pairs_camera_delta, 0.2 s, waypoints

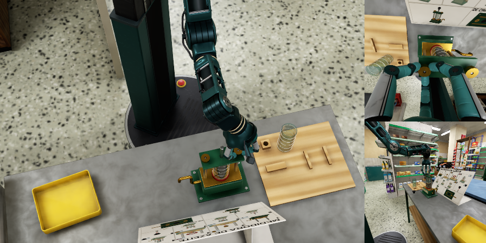R 171 90 1596, 3 48 88, -97 -21 15, 21, tips 0 -20 151, 15 9 151, -16 9 151. Base. Camera 1668, -4 -48 -88

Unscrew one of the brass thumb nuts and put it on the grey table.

position x=+1 y=+1 z=+0 rotation rx=-1.1 ry=-13.7 rz=-25.0 grip=-15 thumb thumb_x=+0 thumb_y=+11 thumb_z=-5 index index_x=-15 index_y=-9 index_z=-9 middle middle_x=+15 middle_y=-9 middle_z=-9 | base forward=+0 left=+0 turn_left=+0.0
